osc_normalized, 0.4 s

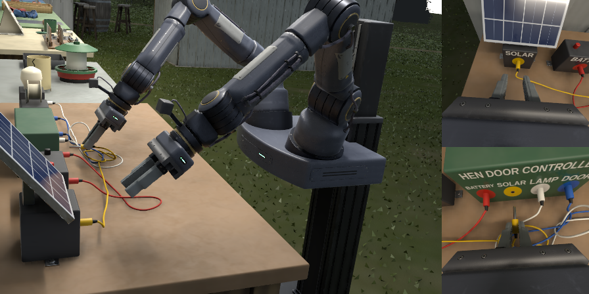R 662 -39 54, 57 0 -82, 0 -100 0, 13. L 647 420 119, 77 0 -64, 0 -100 0, 31. Base. Camera 858 1315 502, -38 -87 -30, -92 37 9

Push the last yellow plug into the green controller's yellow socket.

[0.169, -0.003, 0.003, 0.000, 0.000, 0.000, 1.00, 0.000, 0.000, 0.000, 0.000, 0.000, 0.000, 0.45, 0.000, 0.000, 0.000]
